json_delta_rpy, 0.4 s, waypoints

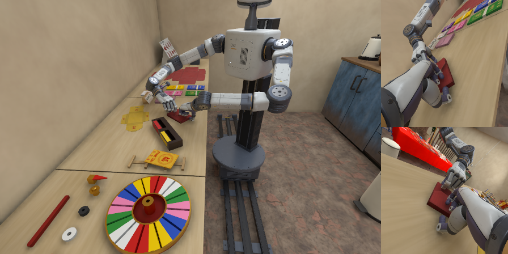R 557 -134 7, -2 33 -94, -6 94 33, 19, tips 17 23 107, 17 71 107, 6 44 74, -10 40 66, -21 39 60. L 525 -25 5, 1 -25 -97, -3 97 -25, 12, tips 17 -28 106, 17 -67 107, 6 -43 74, -10 -40 66, -22 -39 60. Base. Camera 1077 698 525, -52 -66 -54, -77 64 -4

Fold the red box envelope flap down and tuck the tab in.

{"right": {"position": {"x": -0.2, "y": 9.0, "z": -2.3}, "rotation": {"roll": 0.5, "pitch": 0.2, "yaw": 0.1}, "grip": 0.19, "thumb": {"thumb_x": -0.4, "thumb_y": 0.6, "thumb_z": -0.5}, "index": {"index_x": -0.3, "index_y": 0.2, "index_z": 0.7}, "middle": {"middle_x": 0.0, "middle_y": -0.1, "middle_z": 0.0}, "ring": {"ring_x": -0.1, "ring_y": 0.0, "ring_z": 0.1}, "little": {"little_x": 0.2, "little_y": 0.0, "little_z": 0.1}}, "left": {"position": {"x": 0.4, "y": 0.0, "z": -7.2}, "rotation": {"roll": 0.6, "pitch": 0.2, "yaw": -0.1}, "grip": 0.15, "thumb": {"thumb_x": -0.1, "thumb_y": 0.0, "thumb_z": -0.1}, "index": {"index_x": -1.0, "index_y": -2.0, "index_z": 4.0}, "middle": {"middle_x": 0.0, "middle_y": -0.1, "middle_z": 0.2}, "ring": {"ring_x": -0.1, "ring_y": -0.4, "ring_z": -0.7}, "little": {"little_x": 0.5, "little_y": -0.1, "little_z": -0.5}}, "base": {"forward": 0.1, "left": 0.1, "turn_left": 0.0}}
